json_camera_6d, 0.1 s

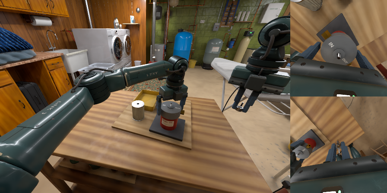R 311 33 359, 0 86 51, 74 34 -58, 17. L 118 61 518, -1 86 52, 94 -17 29, 110. Base. Camera 445, 0 -86 -51
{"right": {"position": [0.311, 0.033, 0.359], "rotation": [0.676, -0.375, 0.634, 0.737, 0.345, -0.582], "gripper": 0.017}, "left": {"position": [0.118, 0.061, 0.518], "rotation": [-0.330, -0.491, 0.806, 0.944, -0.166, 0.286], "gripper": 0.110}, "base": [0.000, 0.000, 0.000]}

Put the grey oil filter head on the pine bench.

{"right": {"position": [0.311, 0.032, 0.359], "rotation": [0.676, -0.375, 0.634, 0.737, 0.345, -0.582], "gripper": 0.000}, "left": {"position": [0.118, 0.060, 0.517], "rotation": [-0.330, -0.491, 0.806, 0.944, -0.166, 0.286], "gripper": 0.084}, "base": [0.000, 0.000, 0.000]}
